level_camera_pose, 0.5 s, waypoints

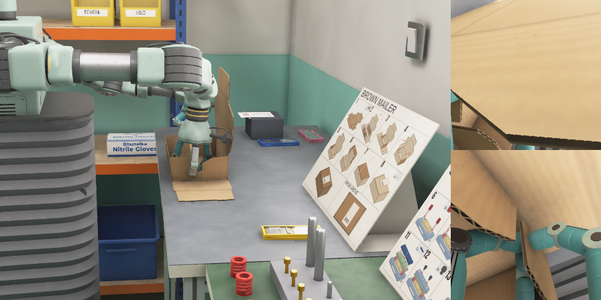R -81 515 1600, -9 100 -1, -79 -8 -61, 1, tips 0 -8 131, 10 6 133, -6 2 132. L -77 428 1805, 7 21 -97, 35 -92 -18, 33, tips 0 25 132, 21 -12 133, -21 -12 132. Base. Camera 1288, 1 27 96, 100 -2 0
R480629650491600499421492439001t500500500i500500500m500500500 L481607701507521403535408482033t500500500i500500500m500500500 B500500500

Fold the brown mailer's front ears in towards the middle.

R481631650491600499421493439000t500504498i492493494m507498495 L480611701515528405517405474039i504491502
